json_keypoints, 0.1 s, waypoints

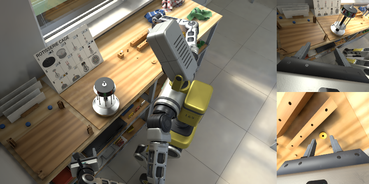R 380 -599 68, -1 0 -100, -71 -71 1, 46. L 312 460 252, 53 -62 -57, -76 -65 0, 80. Base. Camera -11 722 1276, 20 -55 -81, -90 -42 7
{"right": {"points": [381.3, -599.3, 187.9, 403.6, -576.0, 67.7, 357.3, -622.6, 68.1]}, "left": {"points": [248.3, 534.8, 321.1, 273.8, 427.7, 252.0, 350.1, 492.3, 252.4]}, "base": [0.0, 0.0, 0.000]}

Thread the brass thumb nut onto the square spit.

{"right": {"points": [381.1, -600.0, 156.6, 403.6, -576.2, 36.6, 357.2, -622.8, 36.7]}, "left": {"points": [248.5, 534.6, 321.1, 273.4, 427.2, 252.1, 350.1, 491.5, 252.4]}, "base": [0.0, 0.0, 0.001]}
